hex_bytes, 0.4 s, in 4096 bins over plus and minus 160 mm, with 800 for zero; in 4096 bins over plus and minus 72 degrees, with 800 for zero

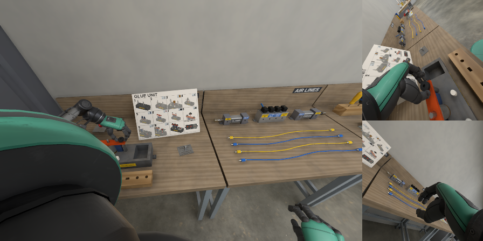R 343 483 118, 31 71 64, 12 -69 71, 19, tips 15 30 124, 24 64 125, 6 64 125, -10 40 66, -22 39 59. L -307 504 457, -1 100 0, -98 -1 -21, 26, tips 16 -23 125, 24 -64 125, 5 -66 125, -10 -41 57, -22 -41 51. Base. Head 34 40. Camera 666, 0 64 77, 100 0 0

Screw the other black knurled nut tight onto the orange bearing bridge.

800800800800800800CB48008008008008008008008008008008008008008008007FE8028027FC7FF2D6AE67FC8257FD8017C37FE8017EE7FF7FD80480E800800800800800800800800
